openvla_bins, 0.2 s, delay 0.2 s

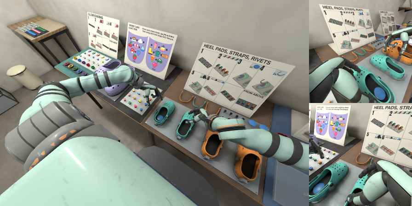R 167 70 527, -61 31 73, 44 -63 64, 30, tips 12 11 105, 13 69 106, 6 37 63. L 5 -9 589, 31 93 20, -84 37 -39, 46, tips 12 1 105, 13 -79 105, 6 -37 62. Base. Camera 595, -4 -55 -83

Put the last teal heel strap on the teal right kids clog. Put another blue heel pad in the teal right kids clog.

165 135 123 127 141 116 94 128 128 128 128 128 128 128 128 128 151 126 130 146 143 145 147 128 128 128 128 128 128 128 128 128 128 128 128
